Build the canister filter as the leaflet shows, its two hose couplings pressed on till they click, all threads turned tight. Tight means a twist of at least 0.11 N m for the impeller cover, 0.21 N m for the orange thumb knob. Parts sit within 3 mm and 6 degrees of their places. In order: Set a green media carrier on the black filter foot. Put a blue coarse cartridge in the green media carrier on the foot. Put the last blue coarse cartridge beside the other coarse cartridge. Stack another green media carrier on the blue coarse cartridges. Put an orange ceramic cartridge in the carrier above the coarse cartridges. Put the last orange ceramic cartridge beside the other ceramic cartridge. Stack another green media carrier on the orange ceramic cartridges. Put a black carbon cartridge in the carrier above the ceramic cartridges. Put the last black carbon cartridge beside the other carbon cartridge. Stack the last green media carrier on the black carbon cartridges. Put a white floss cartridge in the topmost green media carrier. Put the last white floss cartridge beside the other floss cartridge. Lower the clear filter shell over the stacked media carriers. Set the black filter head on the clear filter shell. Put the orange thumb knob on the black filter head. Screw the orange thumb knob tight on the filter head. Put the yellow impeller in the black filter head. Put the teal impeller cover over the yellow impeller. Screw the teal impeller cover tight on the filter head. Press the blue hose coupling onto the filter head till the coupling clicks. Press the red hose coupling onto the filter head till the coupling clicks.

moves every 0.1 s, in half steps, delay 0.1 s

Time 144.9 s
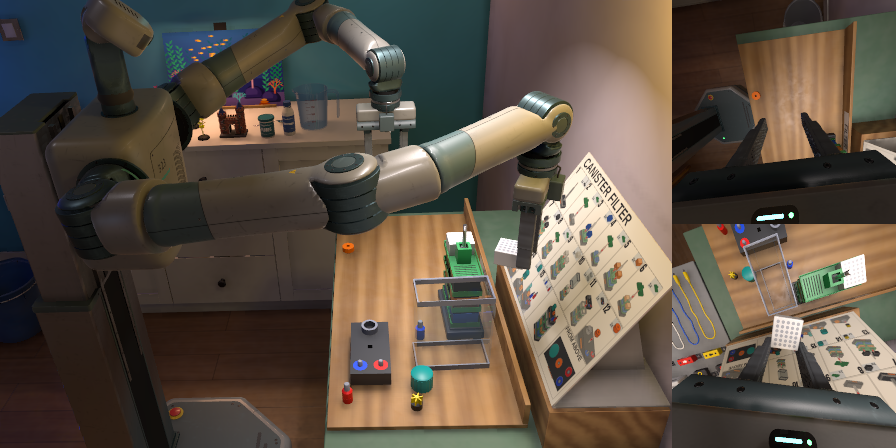C531 R576664485500600500542500591046e498608451 L521668579500600500600500498063e480591653

R444512583500454502500
R448514577502458500500
R455518566502464500500
R467522550502472500500
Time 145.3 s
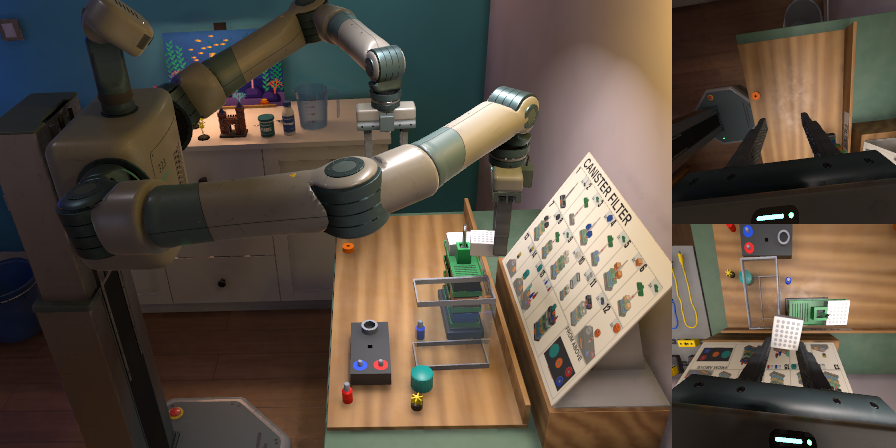C531 R568666498500600499519501598046e498609450 L521668579500600500600500498063e480592653

R478526533500482502500
R487522519500490500500
R492518506
hold
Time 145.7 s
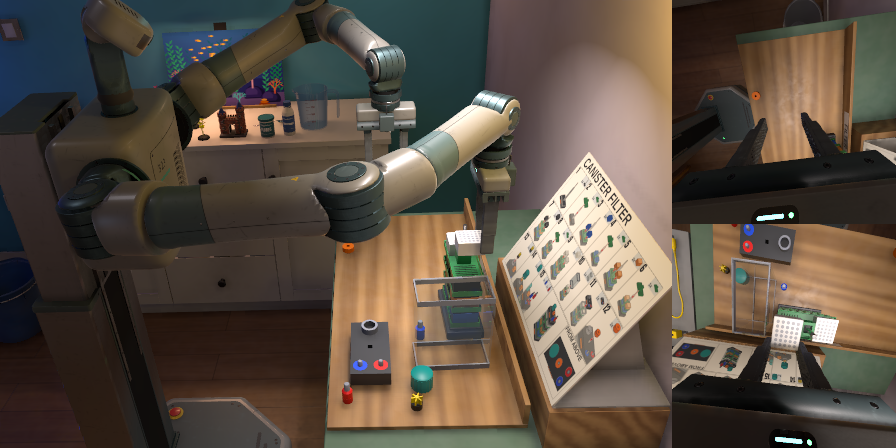C531 R563671507500600500502500600046e498611451 L521668579500600500600500498063e480592653

R496504498
hold
hold
hold
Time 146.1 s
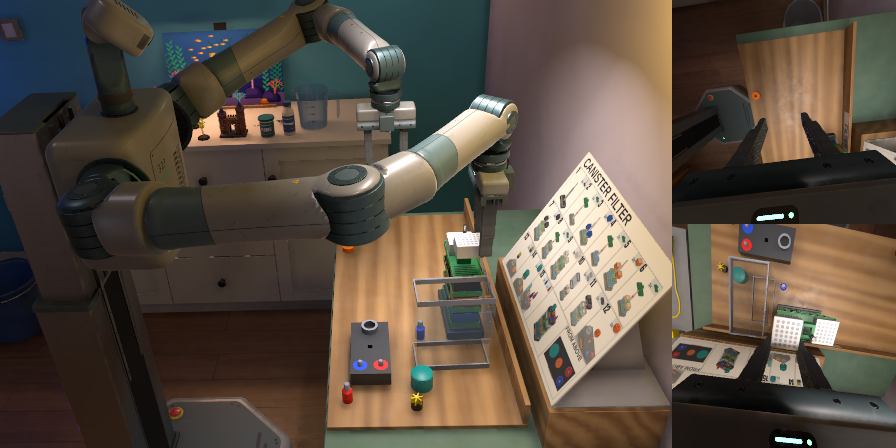C531 R563672507500600500502500600046e498612451 L521668579500600500600500498063e480592653

hold
hold
R498498496
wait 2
R496498496
hold
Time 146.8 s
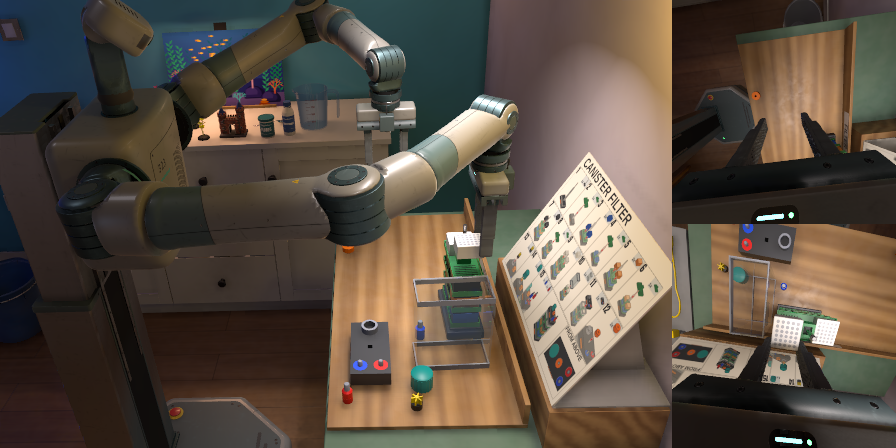C531 R563672507500600500502500600046e498612451 L521668579500600500600500498063e480591653

hold
hold
R496508500
R496518502
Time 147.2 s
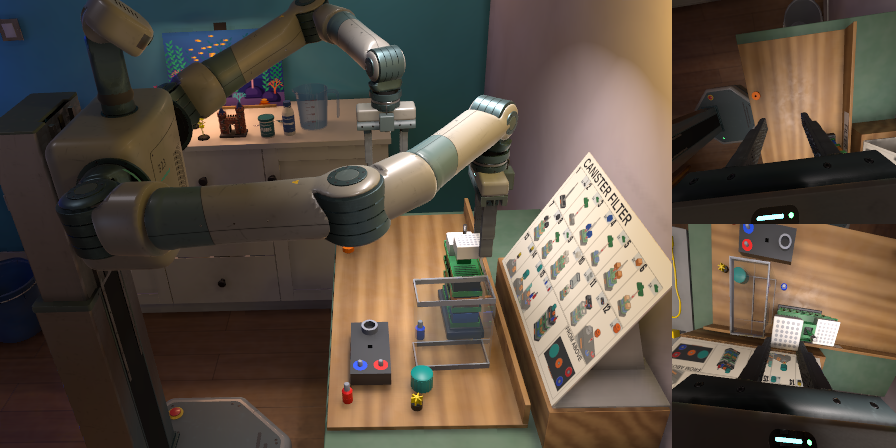C531 R563672507500600500502500600046e498612451 L521668579500600500600500498063e480592653

R496530504
R498534504502500500500
R498536504
R498534502
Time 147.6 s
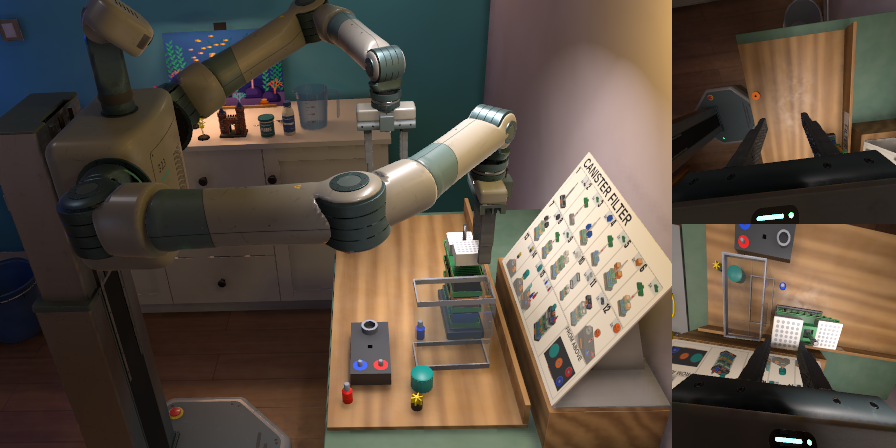C531 R563678508500600500502500600046e498615451 L521668579500600500600500498063e480592653

R496528502
R496522500
R498518500
R498516498
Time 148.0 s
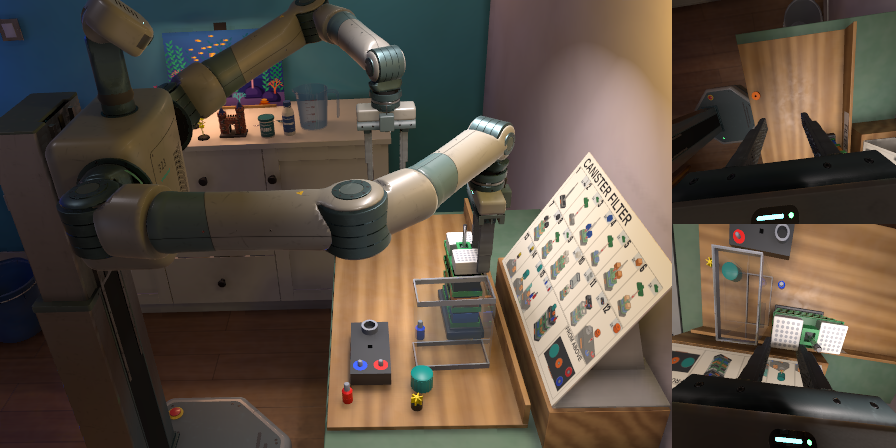C531 R563683508500600500502500600046e499618450 L521668579500600500600500498063e480592653

hold
hold
hold
R496498498500500500511
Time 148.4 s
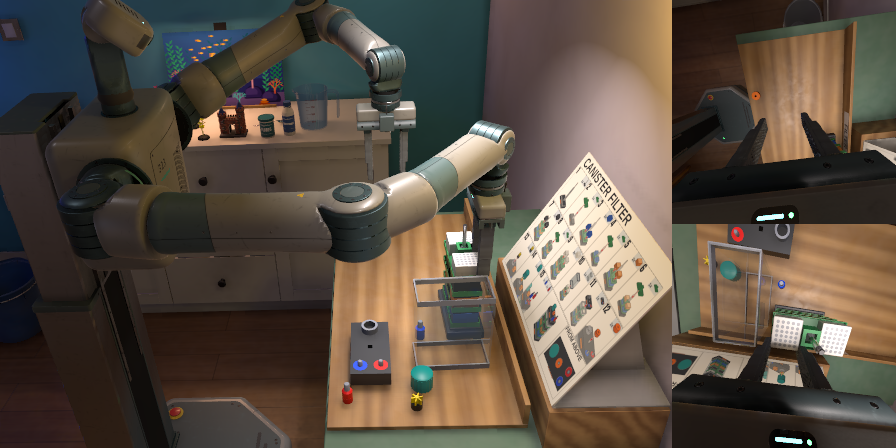C531 R563685508500600501502499600046e499619450 L521668579500600500600500498063e480591653

hold
R498496498
R498484500
R498470500
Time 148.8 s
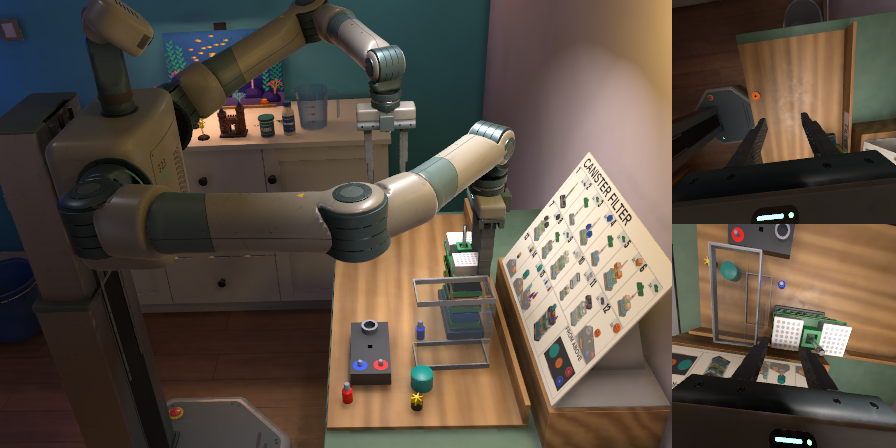C531 R563685508500600500502500600057e499619450 L521668579500600500600500498063e480592653

R496454498
R492448492500500500506
R479450477
R464462456500500500510e483476447
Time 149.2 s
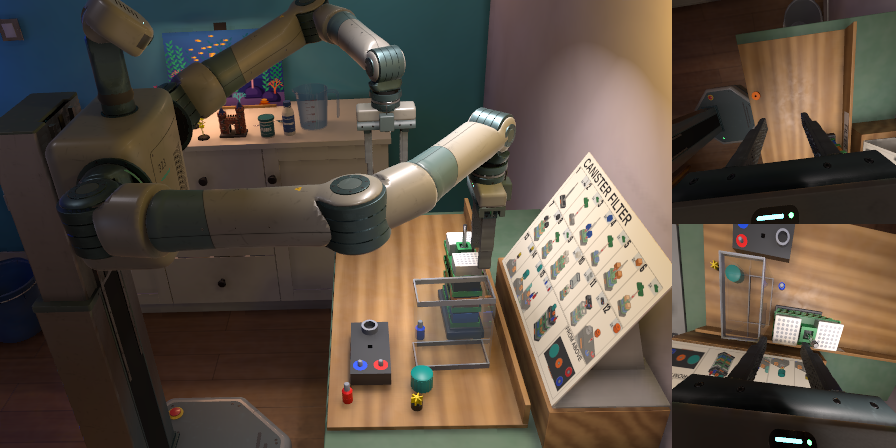C531 R562677508500600500502500600063e499616450 L521668579500600500600500498063e480592653

R444476431
R431486413500500500507
R427498412
R436508423500498502500
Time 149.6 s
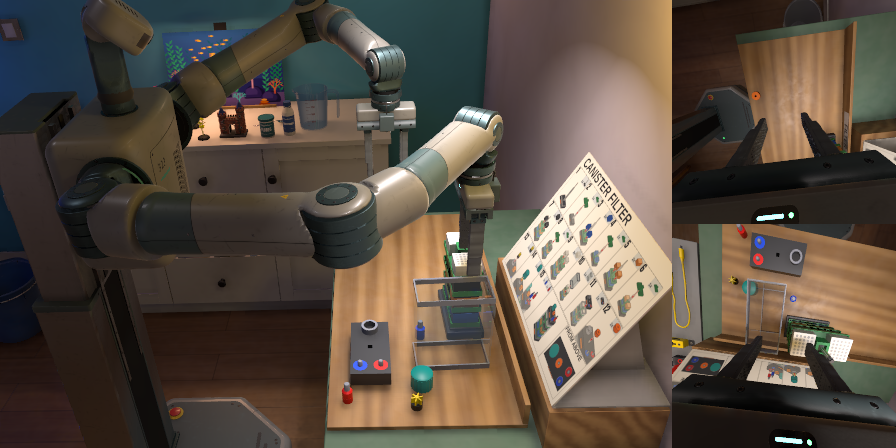C531 R553673496501600500502500600080e494612437 L521668579500600500600500498063e480591653

R453518446
R472524469
R485518487
hold
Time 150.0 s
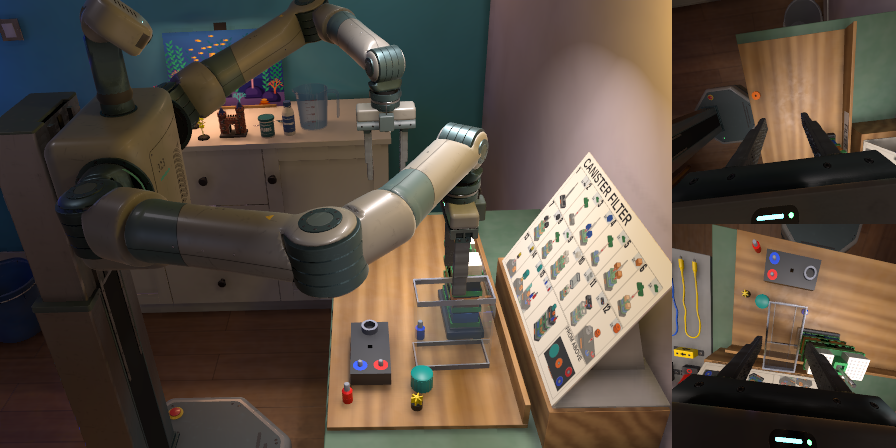C531 R546677487500600500501500600080e489614424 L521668579500600500600500498063e480591653

hold
hold
R498508500
R498522500
R498538498
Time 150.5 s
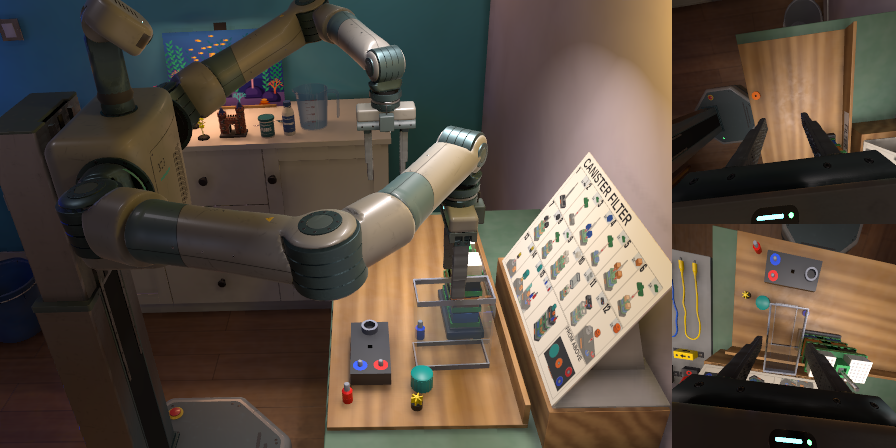C531 R545678487500600500501500600080e488615423 L521668579500600500600500498063e480591653

R498548498
R498544498
R496534500
R496520500
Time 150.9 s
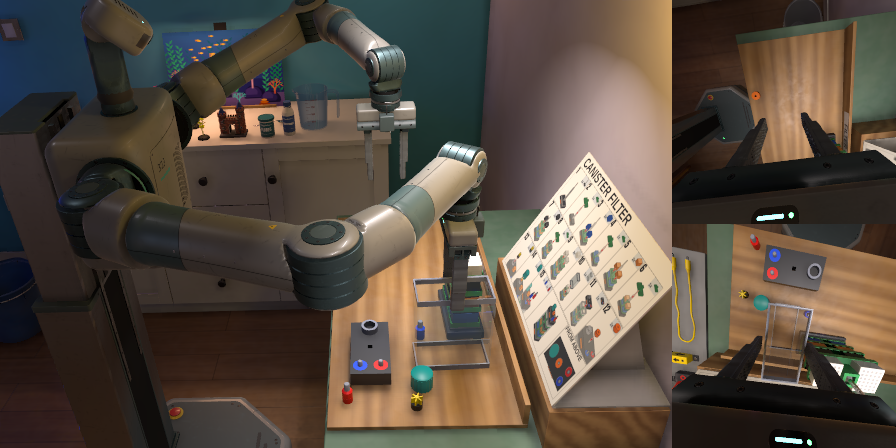C531 R546685486500600500501500600080e489619423 L521668579500600500600500498063e480591653

hold
hold
R498498500500502500490
hold
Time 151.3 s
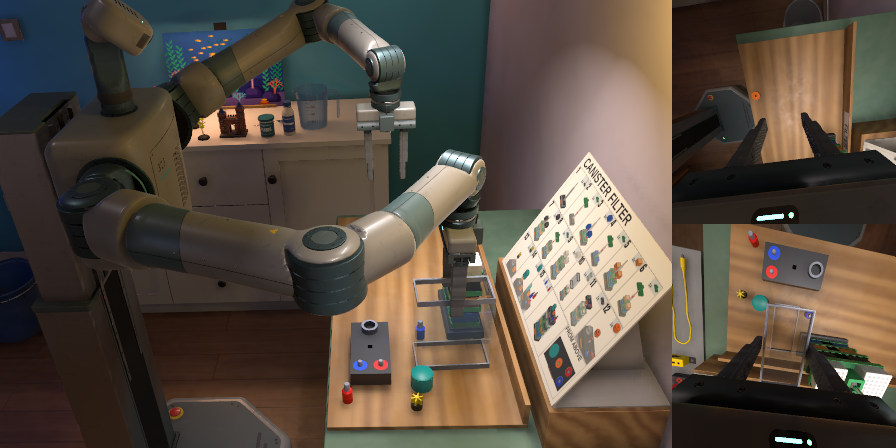C531 R545688487500600500501500600080e489620422 L521668579500600500600500498063e480591653

hold
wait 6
R498496502
hold
hold
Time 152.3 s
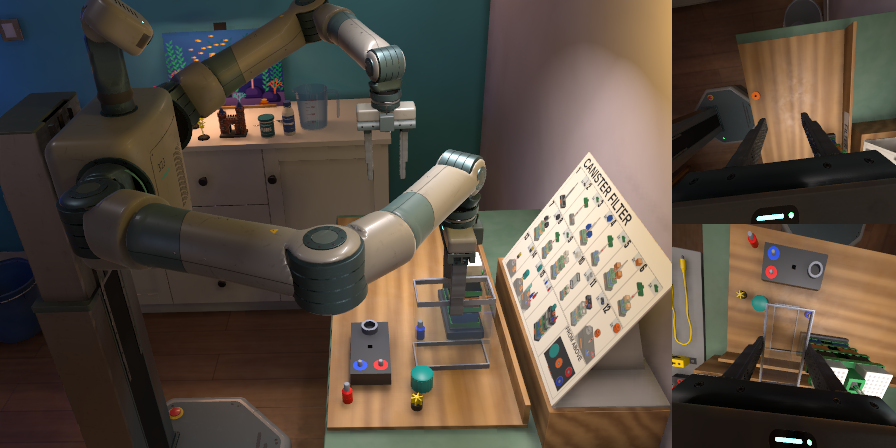C531 R545688487500600500502500600072e489620423 L521668579500600500600500498063e480591653

hold
R498482500
R498464498
R498434500
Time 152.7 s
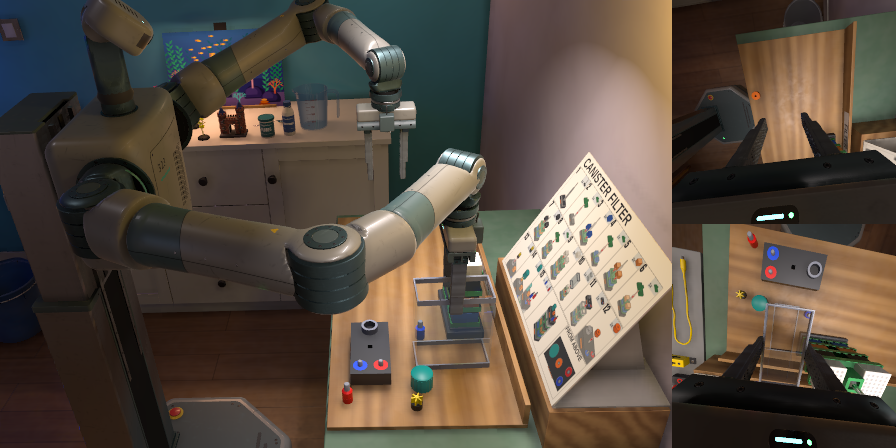C531 R545687487499600500502500600072e489620423 L521668579500600500600500498063e480591653

R498408500
R498384500
R498368500e499428518
R498362500
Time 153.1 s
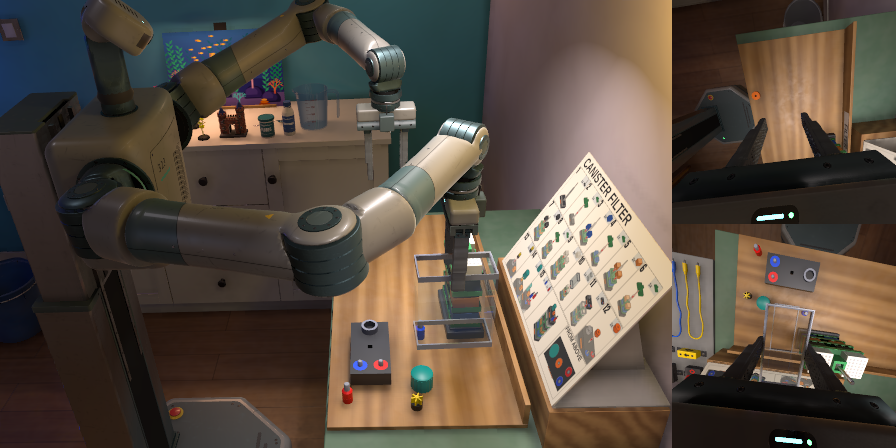C531 R546671487499600500502500600072e489613424 L521668579500600500600500498063e480591653

R496358500
R496360502500502498500
R498360506500508498500e490408537
R501366512500516498500e488402545
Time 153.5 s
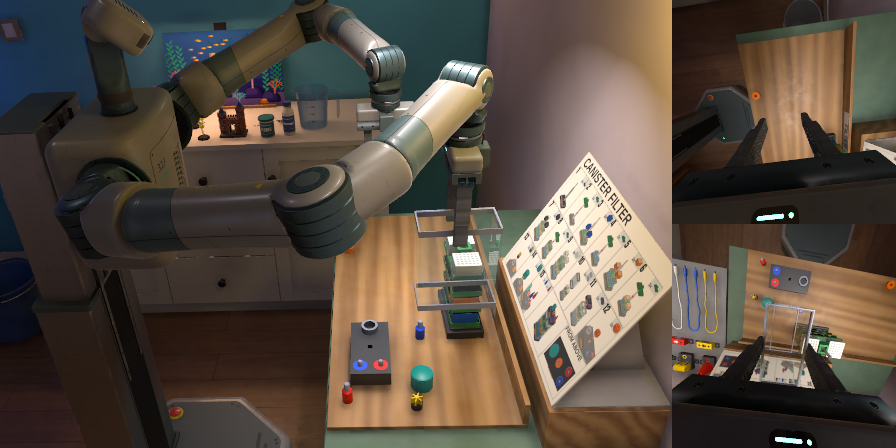C531 R546647487500600500502500600072e488600427 L521668579500600500600500498063e480591653

R503376518500526500500e485398555
R505398526500536500500e491420559
R507422528498542500500e497442560
R510450530498546498500e505466554
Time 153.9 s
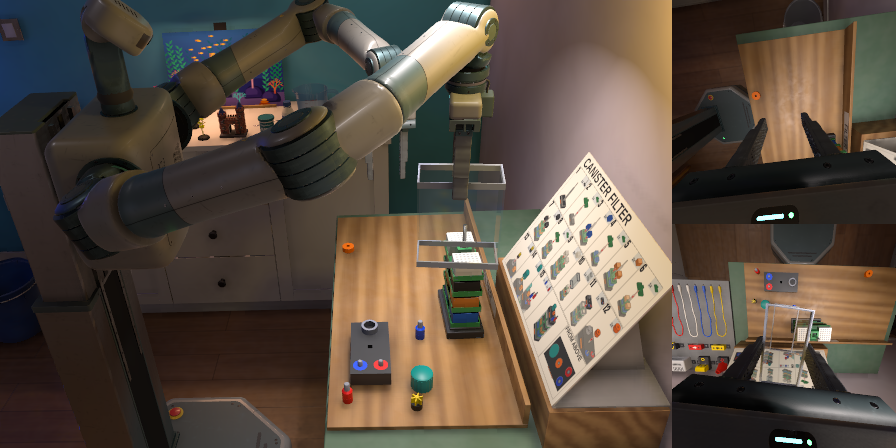C531 R547627490499600500519500598072e485583435 L521668579500600500600500498063e480591653

R510470532500546498500e506480546
R508482532500546498500
R508488532500546500500
R508492532500548500500
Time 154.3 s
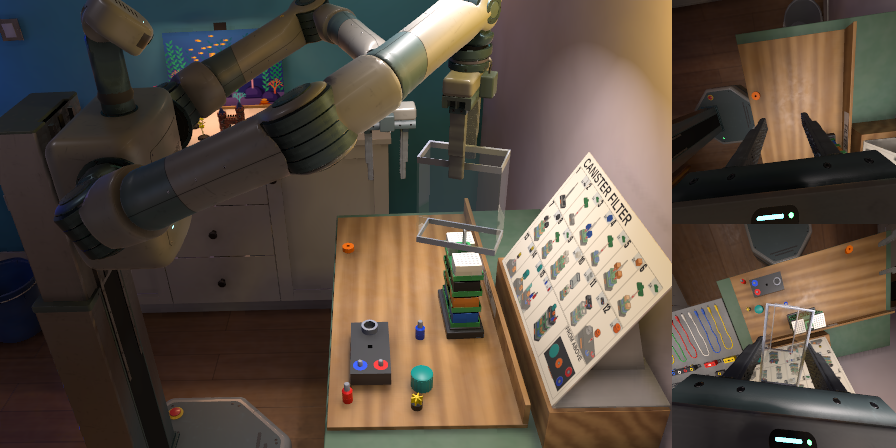C531 R549622496500600500546500589072e485577442 L521668579500600500600500498063e480591653

R508494532500548498500
R508494532500546498500
R508494530500546498500
R508494532500546500500
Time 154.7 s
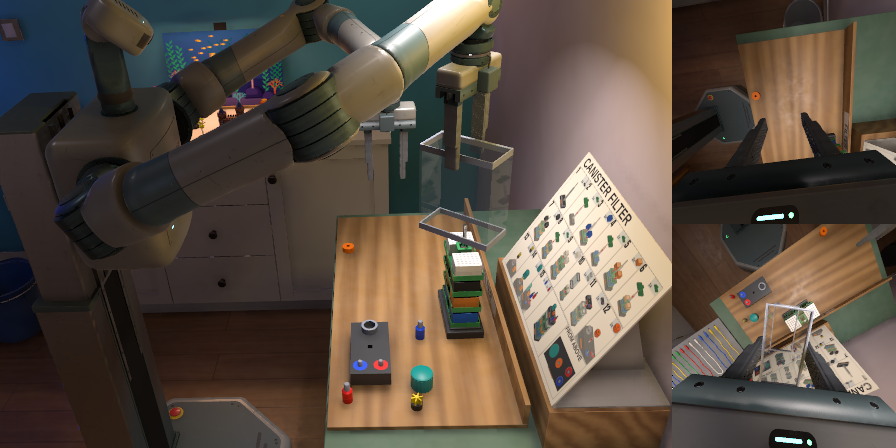C531 R551621502500600500569500572072e486576449 L521668579500600500600500498063e480591653

R508494532500546500500
R508494532500546500500
R508494530500548498500
R508494530500548498500
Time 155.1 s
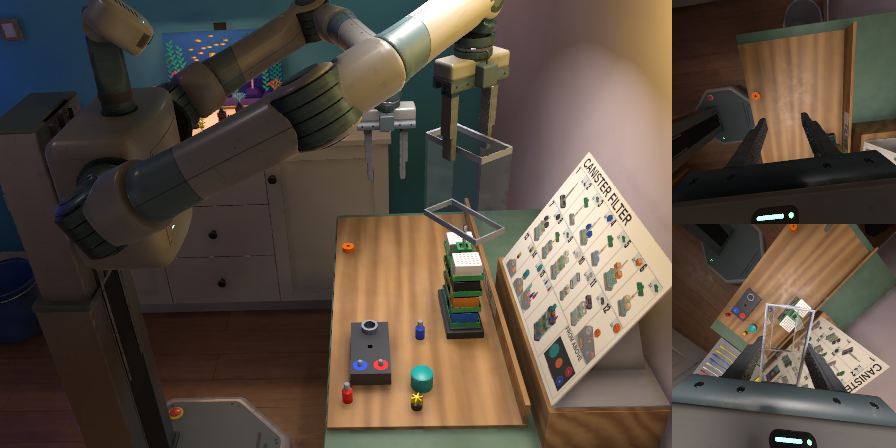C531 R553621508500600500587501550072e487575456 L521668579500600500600500498063e480591653

R508494530500548498500
R508494532502546500500
R508494530502546500500
R507498528500542500500
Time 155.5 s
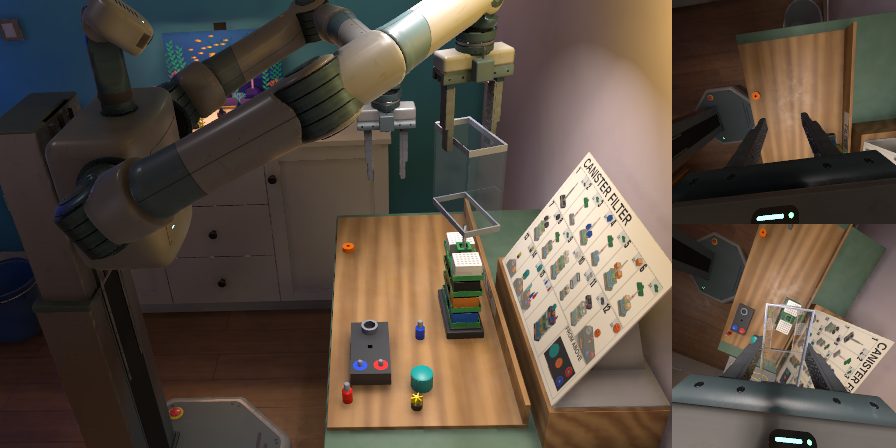C531 R554620513500600500597500523072e488575462 L521668579500600500600500498063e480591653

R505502524500536500500
R503512518500528498500
R501518510500520498500
R498520504
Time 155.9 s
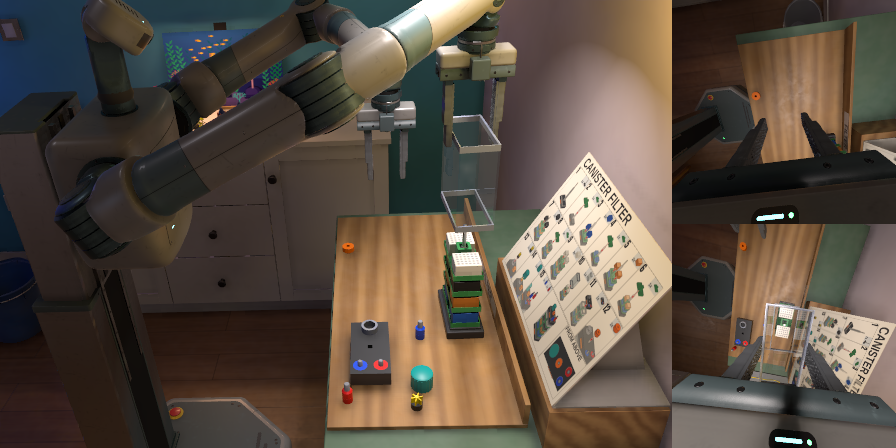C531 R556622518500600500600500501072e489575468 L521668579500600500600500498063e480591653

R496516500500504500500e504508508
Re502504508
hold
hold
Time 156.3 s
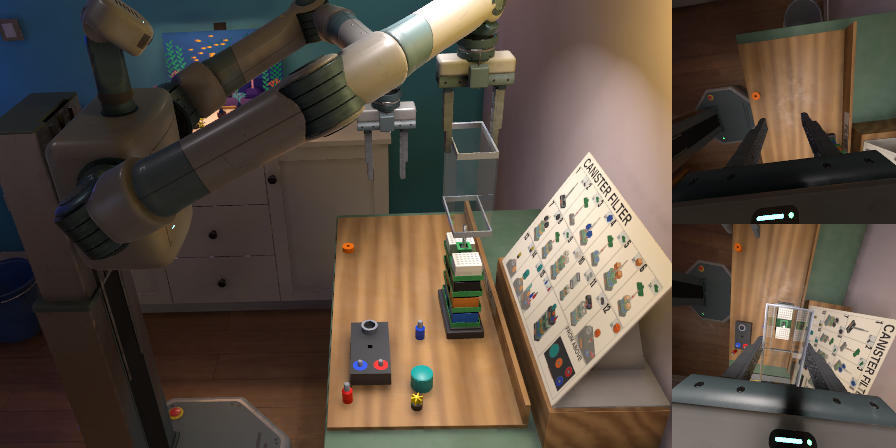C531 R556625518500600500600500498072e489576468 L521668579500600500600500498063e480591653

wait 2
R498498496
hold
R496498496
R496498494
hold
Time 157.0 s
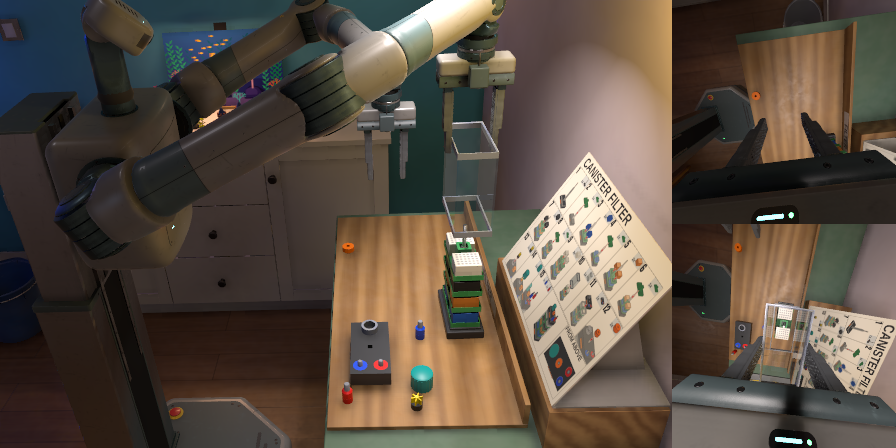C531 R556625518500600500600500498072e489576468 L521668579500600500600500498063e480591653

hold
hold
hold
R496510498502502500500
R496524500
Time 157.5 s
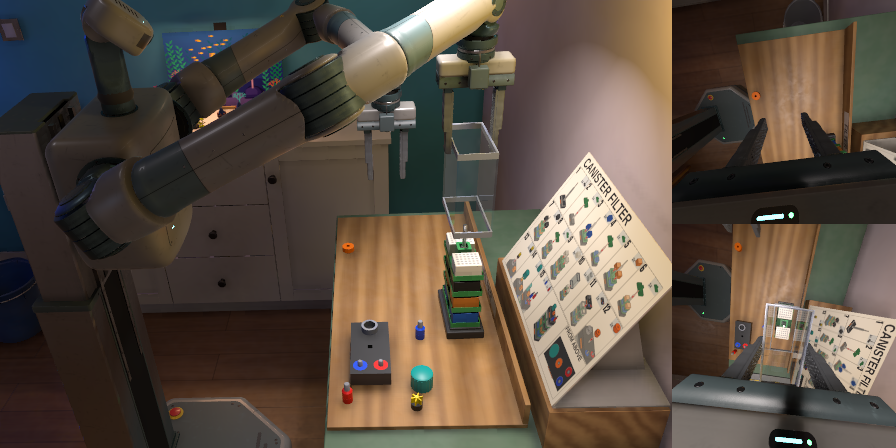C531 R556625518500600500600500498072e489576467 L521668579500600500600500498063e480591653

R496544500
R496558498
R496568496
R496568498
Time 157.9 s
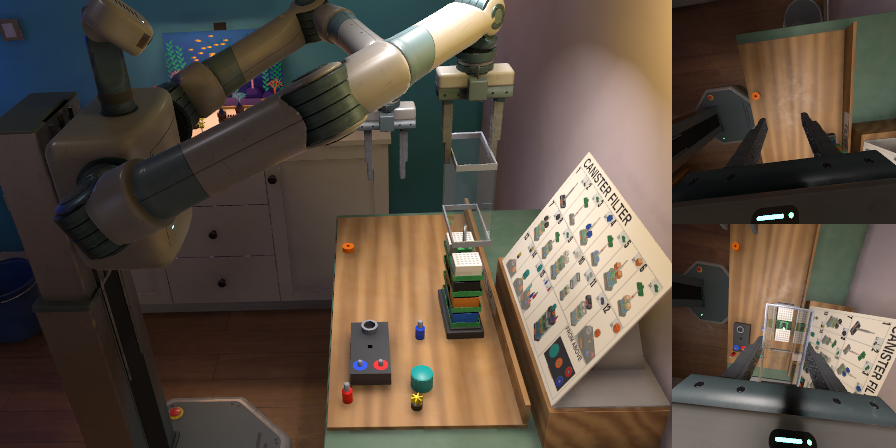C531 R556632518500600500600500498072e490579464 L521668579500600500600500498063e480591653

R496558498
R496550498
R496544498
R496544498
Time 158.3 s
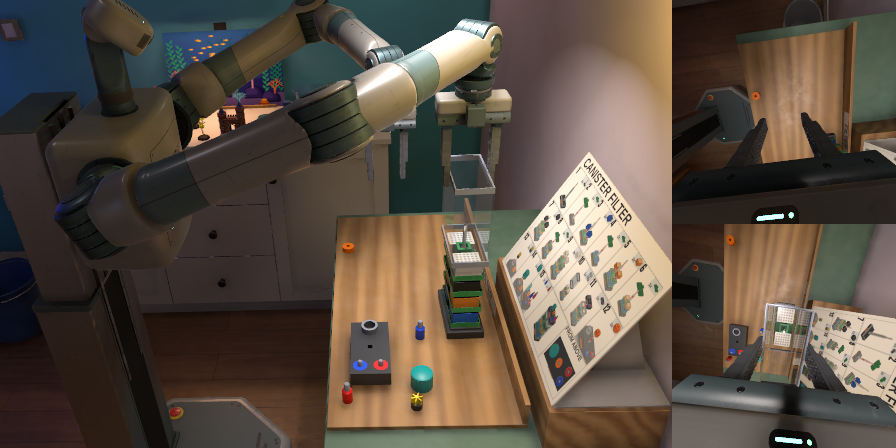C531 R556643518500600501600500497072e492584460 L521668579500600500600500498063e480591653

R498554498
R498564498
R498576496e512538491
R496582498e514540495
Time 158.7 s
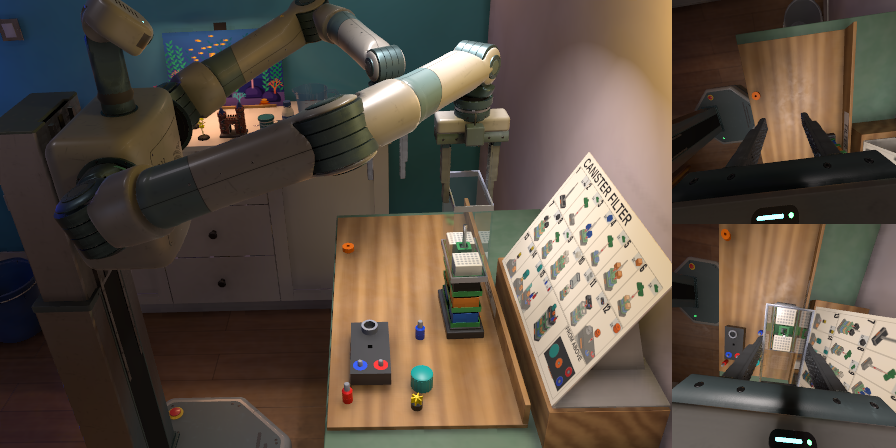C531 R556653518500600501600500497072e494588458 L521668579500600500600500498063e480591653

R496584498e514542497
R496586498
R496580498
R496574498
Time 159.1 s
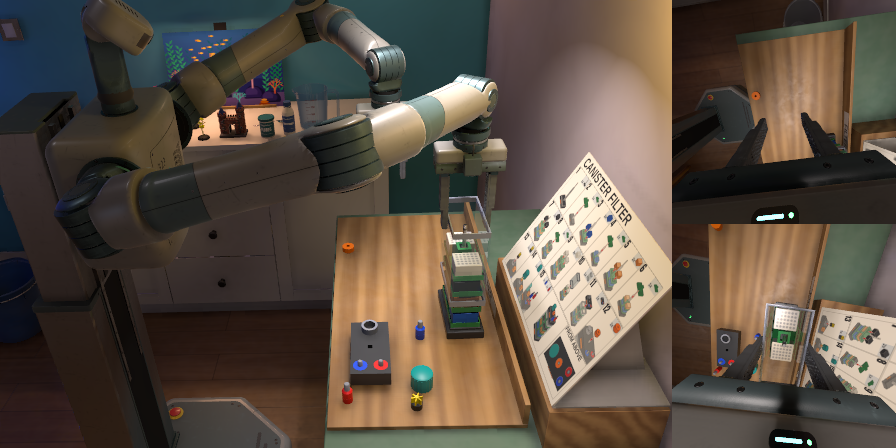C531 R556668518500600501600500498072e496595457 L521668579500600500600500498063e480591653

R498558498
R496544498
R498528498
R496522498
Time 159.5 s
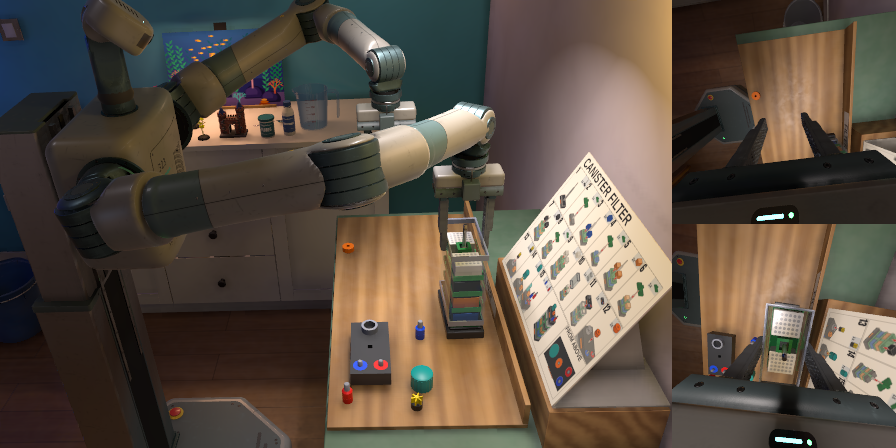C531 R556680518500600501600500498072e497601456 L521668579500600500600500498063e480591653

R498512498
hold
hold
R498500496500500500510
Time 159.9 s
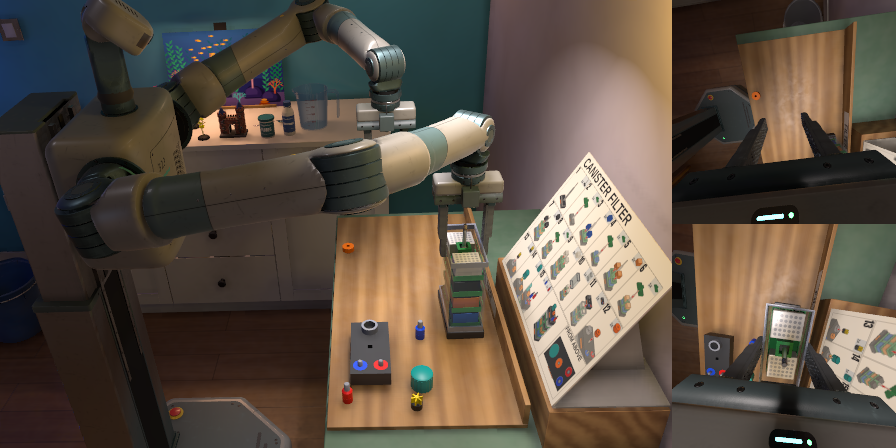C531 R556683518500600501600500498072e498603456 L521668579500600500600500498063e480591653

hold
R498498498
R496484498
R496470500
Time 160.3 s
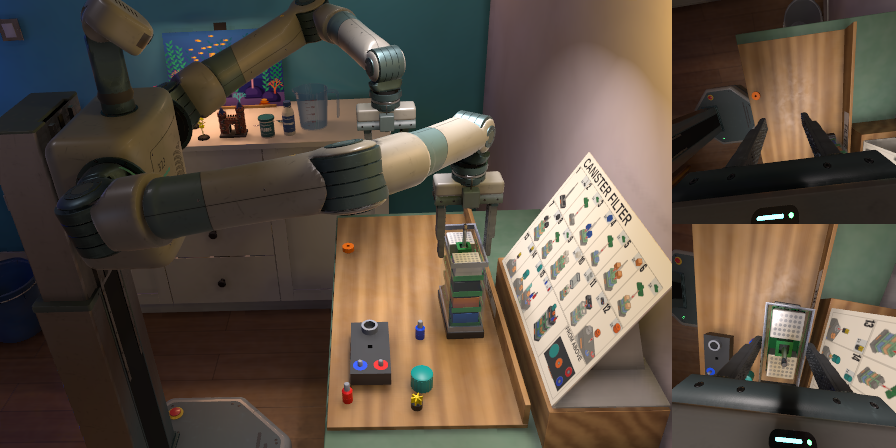C531 R556683518500600501600500498082e498603456 L521668579500600500600500498063e480591653

R496452498
R494444496
R479450487
R459462476500500500503
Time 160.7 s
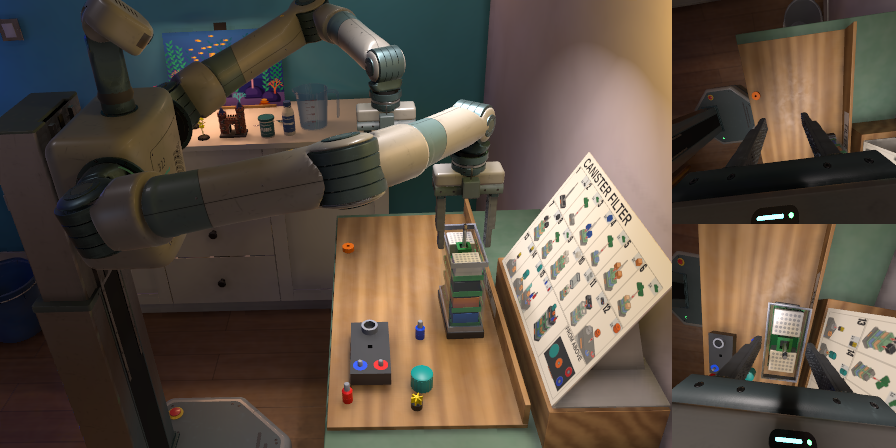C531 R556677518500600501600500498082e497600456 L521668579500600500600500498063e480591653

R432476457e477468435
R411486445
R397494435500502500500
R388500434500502502504
